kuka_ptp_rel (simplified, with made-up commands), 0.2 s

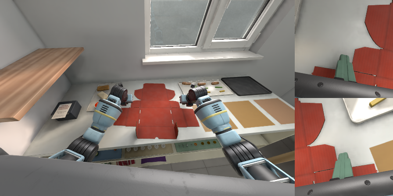R joints 56 17 -30 74 24 -78 19, 639 -222 33, 44 4 -90, 6 -100 -1, 0. L joints 48 7 -19 82 7 -86 23, 611 201 31, 44 4 -90, 9 -100 0, 0. Torso joints 482. Base. Head 5 46. Camera 139 7 585, 69 6 -72, 9 -100 0

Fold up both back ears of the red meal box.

R: PTP_REL {A1 0.25, A2 -1.28, A3 -0.58, A4 -2.56, A5 -0.80, A6 1.88, A7 0.04}
R: GRIP(0.3)
L: PTP_REL {A1 -0.24, A2 -0.79, A3 -0.59, A4 -1.88, A5 -0.96, A6 2.38, A7 0.56}
